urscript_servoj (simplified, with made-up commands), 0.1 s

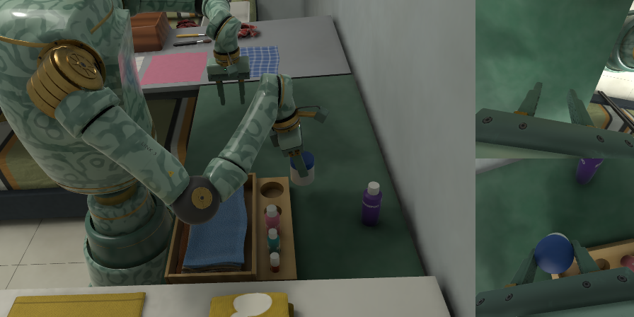R joints 47 27 -44 105 81 -129 102, 514 -172 864, 27 -4 -96, -16 -99 -1, 58. L joints 79 31 -84 121 114 -117 28, 376 90 908, 0 0 -100, -99 17 0, 45. Torso joints 309. Base. Camera 343 -954 1537, 2 78 -63, 99 -11 -10
right: servoj([0.8181, 0.4668, -0.7762, 1.8287, 1.4085, -2.2577, 1.7852])
right: rq_move(122)
left: servoj([1.3845, 0.5366, -1.4631, 2.1092, 1.9833, -2.0469, 0.4943])
left: rq_move(151)
set_torso([0.309])
set_base([0.000, 0.000, 0.0000])

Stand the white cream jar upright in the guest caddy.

right: servoj([0.7737, 0.5183, -0.7922, 1.9431, 1.4535, -2.2997, 1.8761])
right: rq_move(129)
left: servoj([1.3848, 0.5364, -1.4636, 2.1096, 1.9831, -2.0472, 0.4951])
set_base([0.000, 0.000, 0.0001])
